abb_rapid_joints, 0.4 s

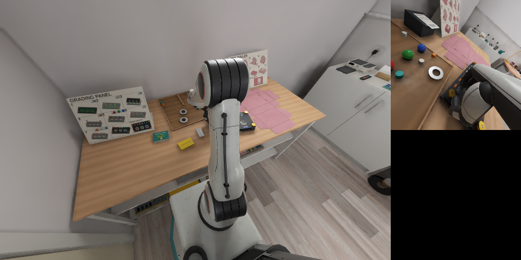R joints 13 24 112 -68 55 100, 569 -242 37, 0 -1 -100, 5 -100 1, 0, tips 25 54 153, 26 78 155, 9 64 89, -15 61 79, -31 60 72. Torso joints 471. Base. Camera 11 126 732, 58 -25 -78, -40 -92 0
MoveAbsJ [12.6,24.3,112.2,-68.4,54.6,99.8], vmax, fine, tool0;
g_MoveTo 0.0;
Set_thumb [25.0,53.5,153.2];
Set_index [26.3,78.3,154.6];
Set_middle [9.4,63.9,88.7];
Set_ring [-14.6,61.1,79.4];
Set_little [-31.4,59.7,72.0];
Set_torso [471.0];
Set_base [0.0,0.0,0.0];

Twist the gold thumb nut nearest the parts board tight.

MoveAbsJ [12.6,24.7,111.8,-67.7,54.8,99.9], vmax, fine, tool0;
Set_thumb [28.0,77.0,141.5];
Set_index [31.4,56.7,142.5];
Set_middle [9.5,64.0,88.7];
Set_ring [-14.5,61.1,79.4];
Set_little [-30.6,59.3,72.3];
Set_base [0.0,0.1,0.0];
